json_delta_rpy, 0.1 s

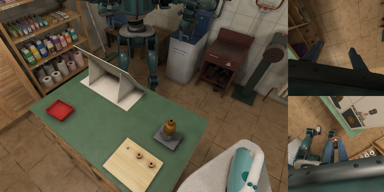R 371 -176 331, 0 -1 -100, 35 -94 1, 11. L 372 298 230, -1 1 -100, -30 95 1, 72. Base. Camera 1361 -99 805, -66 8 -75, 12 99 1

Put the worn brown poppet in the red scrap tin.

{"right": {"grip": 0.08}, "base": {"forward": -7.2, "left": -14.2, "turn_left": 1.8}}
